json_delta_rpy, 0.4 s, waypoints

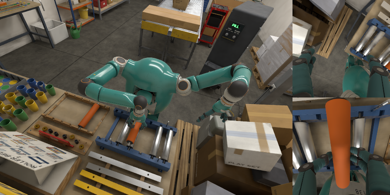R 358 29 171, 0 -2 -100, 0 -100 2, 40, tips 0 -29 145, 12 28 146, -12 28 146. L 254 418 337, 0 0 -100, 45 -89 0, 126, tips 0 75 145, 12 -74 147, -12 -74 147. Base. Camera 789 137 930, -67 -12 -73, -31 94 12

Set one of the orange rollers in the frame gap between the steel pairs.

{"right": {"position": {"x": -10.2, "y": 71.3, "z": -51.1}, "rotation": {"roll": 0.3, "pitch": -0.6, "yaw": 0.0}, "grip": 0.20, "thumb": {"thumb_x": 0.0, "thumb_y": 31.6, "thumb_z": -12.9}, "index": {"index_x": 0.0, "index_y": -24.9, "index_z": -8.9}, "middle": {"middle_x": 0.0, "middle_y": -25.4, "middle_z": -8.1}}, "left": {"position": {"x": -0.3, "y": -0.1, "z": 0.0}, "rotation": {"roll": -0.1, "pitch": 0.0, "yaw": 0.0}}, "base": {"forward": 0.0, "left": -0.1, "turn_left": 0.0}}
